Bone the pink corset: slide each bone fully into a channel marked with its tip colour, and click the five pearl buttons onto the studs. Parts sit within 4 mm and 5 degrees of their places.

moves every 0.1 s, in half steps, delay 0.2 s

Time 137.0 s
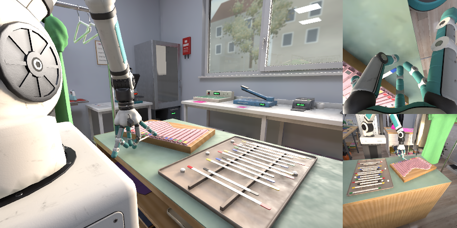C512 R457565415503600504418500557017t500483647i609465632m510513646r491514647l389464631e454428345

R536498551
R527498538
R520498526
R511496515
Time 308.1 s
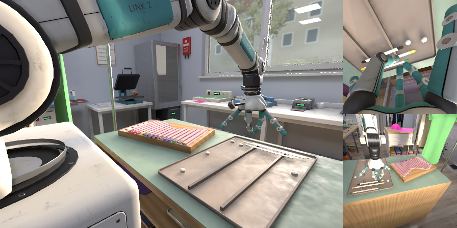C512 R584555416506600500565496575017t500484647i612463629m509513646r490513647l388463629e512468347

R537498491502516499500
R520498495
hold
R501498496
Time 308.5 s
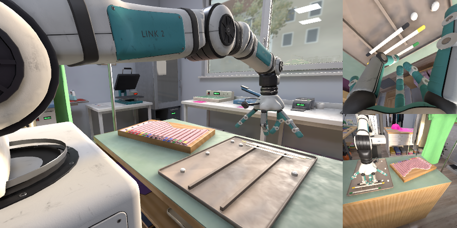C512 R596555415507600499576495564017t500484647i612463629m509513646r490513647l388463629e516480347

hold
R499498496
hold
hold
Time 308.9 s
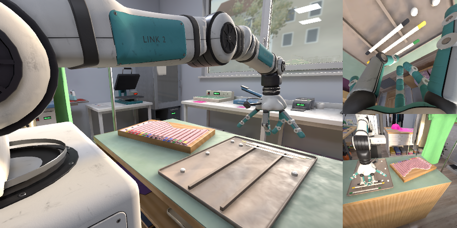C512 R596555414507600499576495565017t500484647i612463629m509513646r490513647l388463629e517481347

hold
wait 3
R497496495
hold
hold
